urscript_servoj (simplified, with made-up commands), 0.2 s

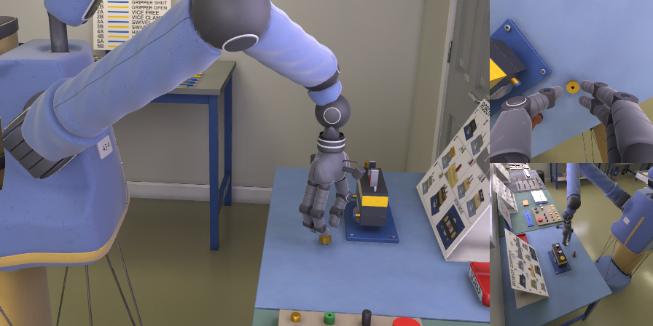R joints 130 32 -127 118 -62 23 -56, 675 -157 53, 0 1 -100, -69 -73 -1, 29, tips 0 -27 176, 15 25 178, -15 25 178. Torso joints 506. Base. Camera 500 -1492 680, -1 94 -34, 100 1 1
servoj([2.2658, 0.5579, -2.2109, 2.0583, -1.0897, 0.3976, -0.9721])
rq_move(206)
set_thumb([0.000, -0.027, 0.176])
set_index([0.015, 0.025, 0.178])
set_middle([-0.015, 0.025, 0.178])
set_torso([0.506])
set_base([0.000, 0.000, 0.0000])

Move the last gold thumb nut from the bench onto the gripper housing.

servoj([2.2543, 0.5592, -2.2139, 2.0600, -1.0856, 0.3845, -0.9707])
set_thumb([0.000, -0.026, 0.176])
set_base([0.000, 0.000, -0.0001])
